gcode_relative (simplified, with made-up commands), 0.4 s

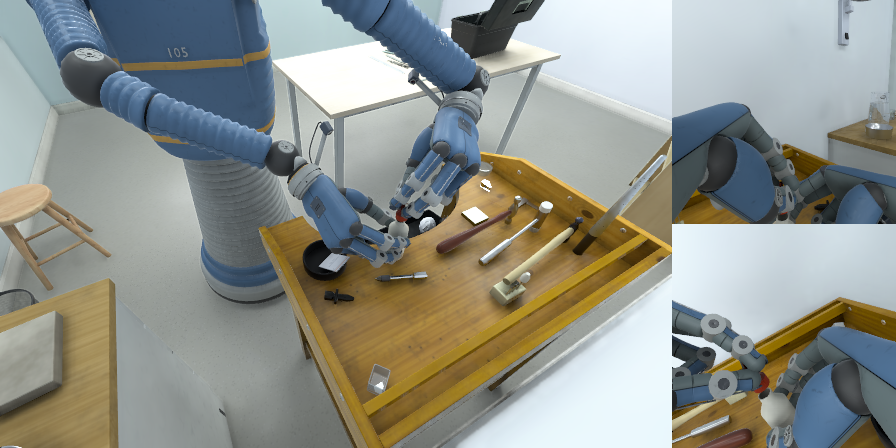R 670 528 304, 6 86 -51, 100 -7 0, 37, tips 26 41 198, 42 103 199, 11 104 199, -19 68 91. L 665 535 403, 31 -57 -76, -92 2 -39, 0, tips 27 -63 197, 41 -82 199, 11 -89 200, -18 -68 90. Camera 1114 358 826, -69 6 -72, 10 100 -1

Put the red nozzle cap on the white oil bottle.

T1 G91 G1 X0.0 Y0.0 Z0.0 A0.0 B0.0 C0.0 S22.4
T2 G91 G1 X-3.8 Y1.4 Z-8.1 A-0.3 B0.5 C0.0 S0.0
